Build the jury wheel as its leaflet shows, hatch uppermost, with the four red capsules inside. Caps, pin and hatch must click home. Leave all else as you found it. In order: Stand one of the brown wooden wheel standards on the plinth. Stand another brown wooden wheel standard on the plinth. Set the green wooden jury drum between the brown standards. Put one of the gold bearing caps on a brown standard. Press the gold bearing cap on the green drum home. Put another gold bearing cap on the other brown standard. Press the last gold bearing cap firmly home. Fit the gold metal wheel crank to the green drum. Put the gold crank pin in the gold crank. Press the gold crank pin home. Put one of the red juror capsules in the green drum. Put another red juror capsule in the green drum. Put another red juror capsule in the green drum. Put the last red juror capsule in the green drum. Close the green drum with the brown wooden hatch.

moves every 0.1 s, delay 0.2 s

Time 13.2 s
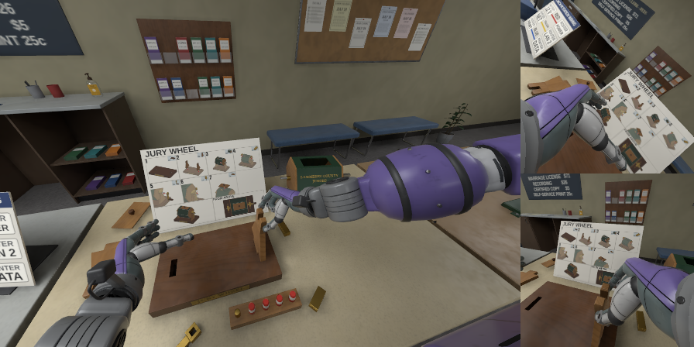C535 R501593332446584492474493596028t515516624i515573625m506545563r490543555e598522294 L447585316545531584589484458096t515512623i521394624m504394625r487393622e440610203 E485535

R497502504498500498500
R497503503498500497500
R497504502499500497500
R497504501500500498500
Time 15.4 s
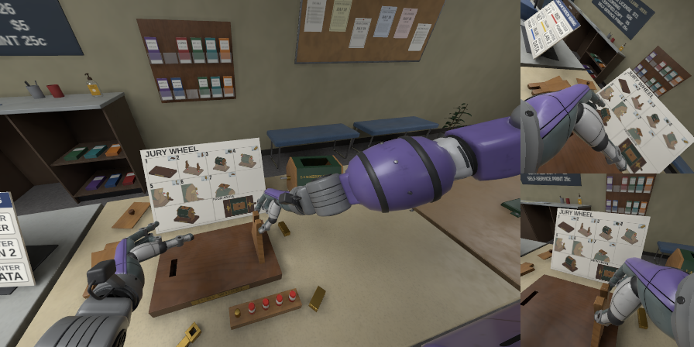C535 R499597334452587488474499597028t516515624i515573625m506545563r490543555e591519299 L447585316545531584589484458072t515512623i516395624m506456576r490460571e440610203 E485535

hold
hold
hold
R500500500
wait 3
Rt500513498i501488498 L488507497497496501500t500497501i500503501
Rt500504500i500496500 L474515493493491503500t500491501i499508501
Rt500499500i500501500 L461523490489487504500t500489501i499511501
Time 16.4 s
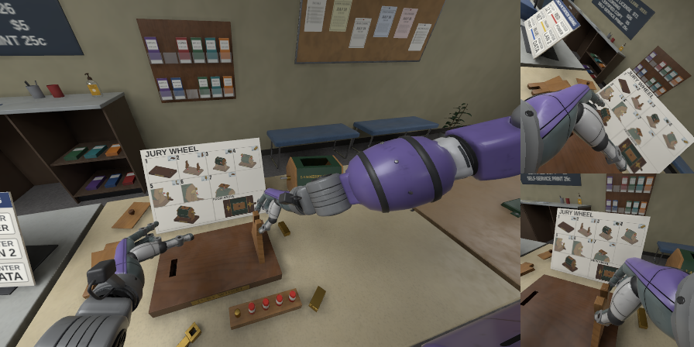C535 R499597334452587488474499597028t516515624i515573625m506545563r490543555e591519299 L446586316545531584589484458072t515512623i516395624m506457575r490459566e440610203 E485535

R500498500t500498500i500501500 L452528489486484505500t500494500i500507500e495499497
R502488501t500498500i500502500 L447532488485482506500t500496500i500505500e493499500
R504477501t500498500i500502500 L446531488485482506500t500495501i500506501m500500499e494499503
R505473501t500495500i500507500m500499502r500499502 L445531487485482506500t500485501i500515501m500500497r500500498e495500507
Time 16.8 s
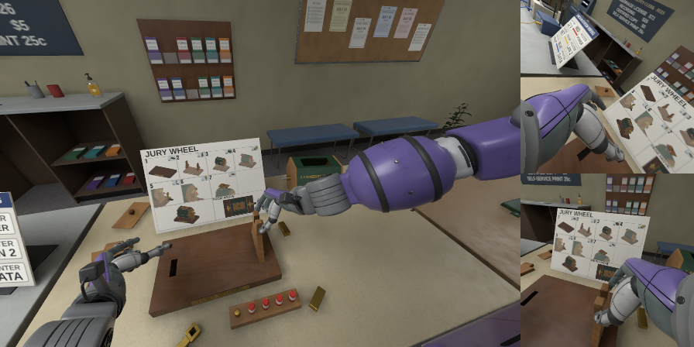C535 R499597334452587488474499597031t516514625i515575625m506545563r490543555e591519299 L430595312528545584596484476056t515502624i515405625m506457575r490459566e439610201 E485535

R504474501t500490500i501512500m500499506r500498506 L445531488485482506500t500498500i500501500m500500499r500501500e494500510
R502485500t499492500i500512500m500498507r500498507 L448532489485482505500i500496499m500500501r500500501e493500513
Rm500499507r500498507 L450530490485482505500e492499516
Rm500500506r500499505 L460524492488486505500
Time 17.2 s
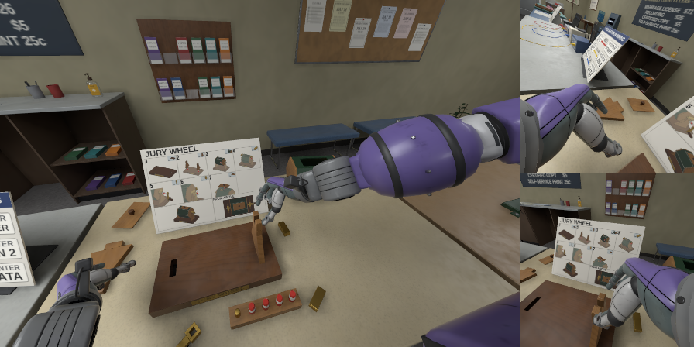C535 R500587335452587488474499597039t516509625i515582626m506544565r490542558e593510295 L406609307503564577599490504041t515493625i515416626m506457573r490460565e436609203 E485535

L471517495492490504500i500499500
Rt500501500 L486508497496495502500
Rr500500501
hold
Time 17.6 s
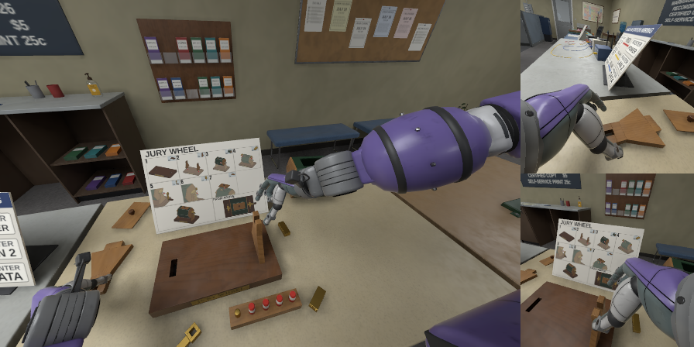C535 R501585335452587488474499597048t515503625i515589625m506543574r490540565e593509295 L387621303483576562596500527051t515498624i515408625m506457574r490459566e434609209 E485535

hold
L500509503t500498500i500504500
L499517506t500495500i500506500
L498521507i500506500
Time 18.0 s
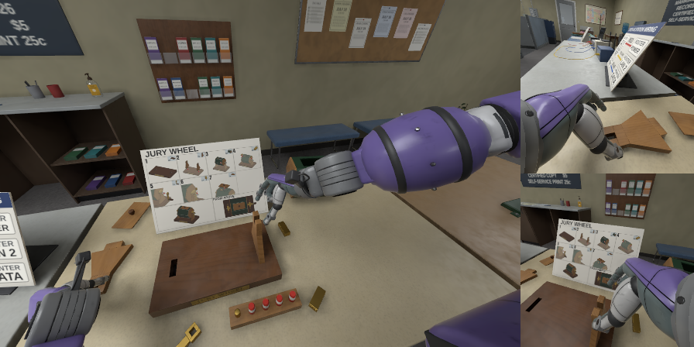C535 R501585335452587488474499597047t515504625i515589625m506543574r490540566e593509295 L387622303482576562596500527051t515498624i515408625m506457574r490459566e434609209 E485535

L498520507t500495500i500506500
L499518506t500496500i500506500e499500503
L499514505t500496500i500506500
L499508503t500496500i500506500
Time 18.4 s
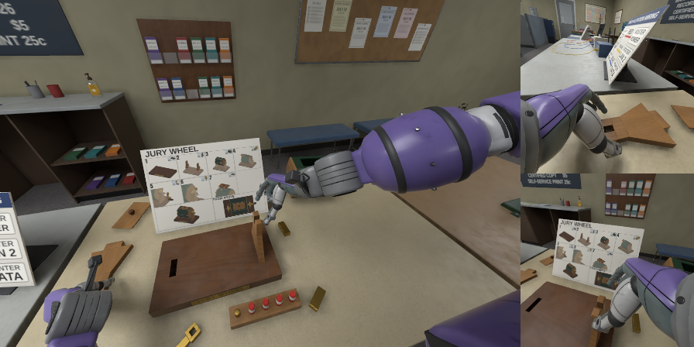C535 R501585335452587488474499597047t515504625i515589625m506543574r490540566e593509295 L386630306482577562596500527042t515493624i515415625m506457574r490459566e435609210 E485535

Lt500496500i500505500
Lt499496500i500505500
Lt499496500i500505500
Lt499496500
